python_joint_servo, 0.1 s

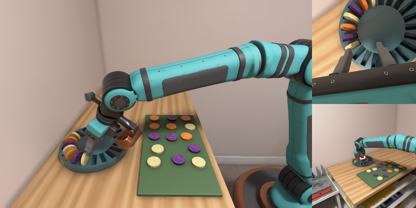R joints -7 18 83 -17 55 -143, 928 47 81, 44 -19 -88, -39 -92 0, 57. Base. Camera 757 516 455, -5 -89 -45, -100 5 1
arm.servo_j([-0.115, 0.309, 1.454, -0.293, 0.953, -2.501])
arm.gripper.move(0.057)
base.move(0.000, 0.000, 0.000)

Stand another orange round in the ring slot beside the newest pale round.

arm.servo_j([-0.101, 0.325, 1.405, -0.283, 1.109, -2.364])
